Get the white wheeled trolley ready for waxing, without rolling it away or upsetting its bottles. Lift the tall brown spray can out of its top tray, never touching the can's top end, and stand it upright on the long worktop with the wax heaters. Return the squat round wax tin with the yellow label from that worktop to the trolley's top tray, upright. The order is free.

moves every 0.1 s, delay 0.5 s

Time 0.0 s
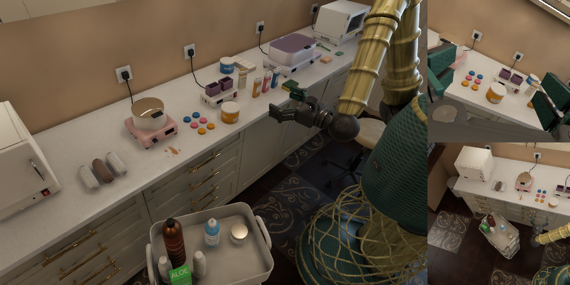C544 R560633436430507571569484570112e642546474

hold
R498504506
R495511516
R492519527499499499500
R490525535496497498500
R490528540494494496500
R491528542492492494500
R492527542491492493500
R492527543491491492500
R492527542490490491500
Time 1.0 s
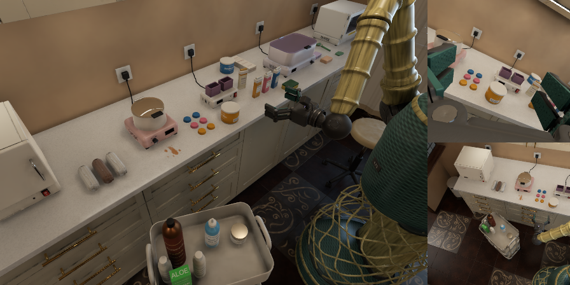C544 R557640447428510569567485572112e639549482

R493527542490490491500
R493527542490490490500
R491528541490490489500
R490528541491490489500e529533563
R489529541492490489500
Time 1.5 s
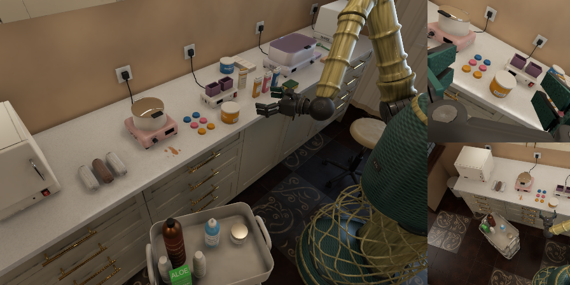C544 R552655470421530553553489584112e642557517

R489528539493491489500
R488529539494492489500
R486529537495492490500
R485529533495493491500
R484526524496495493500
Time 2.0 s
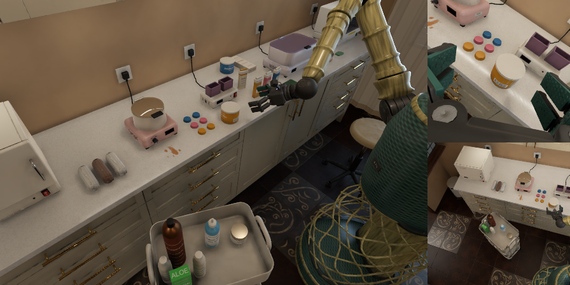C544 R547671493422554531535496594112e655575554

R484521514498497495500
R488514506
R495505501
hold
hold
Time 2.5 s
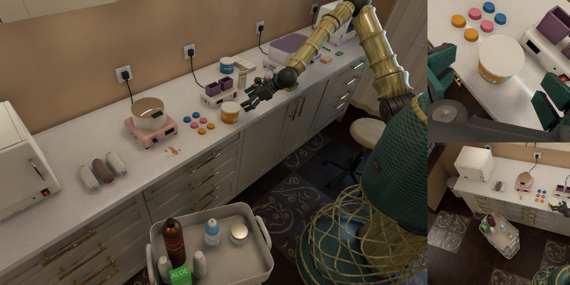C544 R538686511429569515521500598112e661588568

hold
hold
hold
R500499498
hold
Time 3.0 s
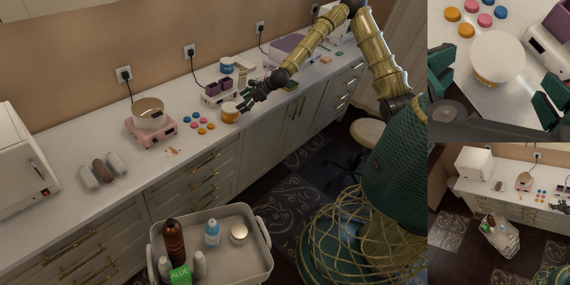C544 R536690513431571514520500598112e659589568

hold
hold
R498501500
R490510501
R482520502
R476527504
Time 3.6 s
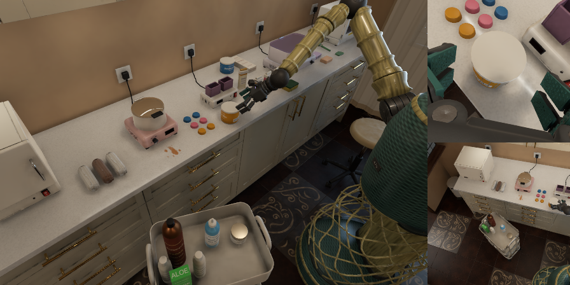C544 R535690513431571514520500598112e658589567

R474528505
R479523504500499500500
R486516502
R493507501
hold
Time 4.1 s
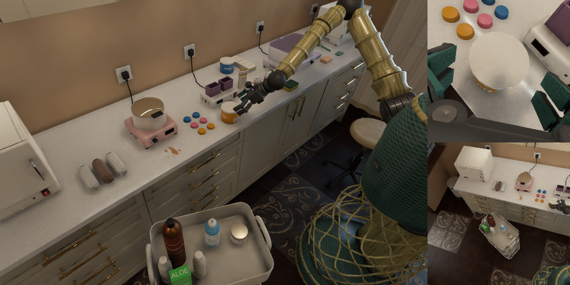C544 R530696513431571514520500598112e650593566

hold
R501499499500500500460
R500500499500500500460
R500500500500500500460
R500500500500500500490
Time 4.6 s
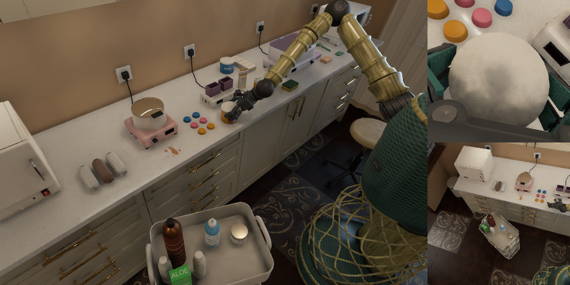C544 R521705515431571514519500598112e643597565

R500500500500500500490
R500500500500500500490
hold
hold
hold
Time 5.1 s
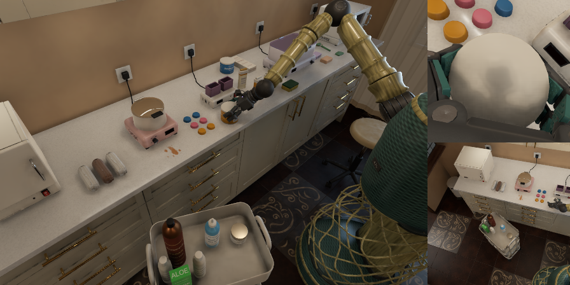C544 R521705515431571514519500598097e643597565

hold
R500486499
R500472499
R501457495500499500500
R502450488500497500500
R504460472501494500500e511472483
R506477456501490500500e500480483
R507491447500488500500e492488485
R507497445499487500500e489493487
R508500445500486500500e487496487
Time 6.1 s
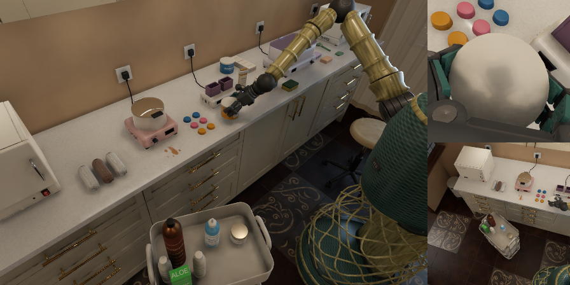C544 R521695515431571513519500598097e647591564

R508501444500484500500e486496486
R508500443499484501500e485495485
R508500443499483500500e484495484
R508501443500482500500e483495482
R507501444500482500500e482495479
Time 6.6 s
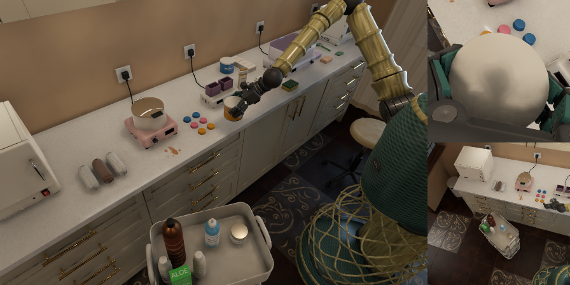C544 R525684490430571499499500600097e645581554

R506502444500482500500e480495476
R505502443499481500500e479493472
R504502443499481500500e478492467
R503503444500481500500e479490462
R502504444500481500500e479488454
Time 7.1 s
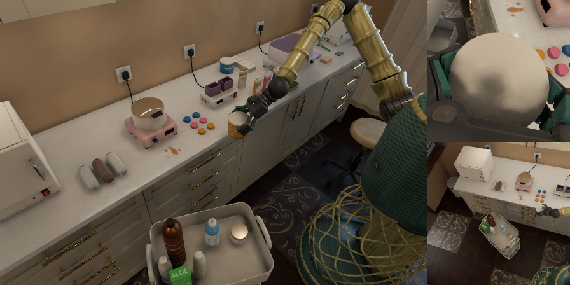C544 R529685462432571480471499596097e638578546

R501504443499481500500e480485446
R500504443499481501500e482483437
R499505444500481501500e483485432
R499506445500481500500
R497506445500482500500
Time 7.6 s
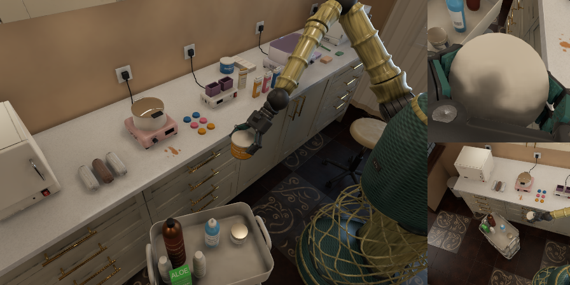C544 R531688429445571456438500578097e624572524

R496508445500483500500
R495508446500483501500
R495508446500483501500
R495508446500485500500
R494508446500486500500
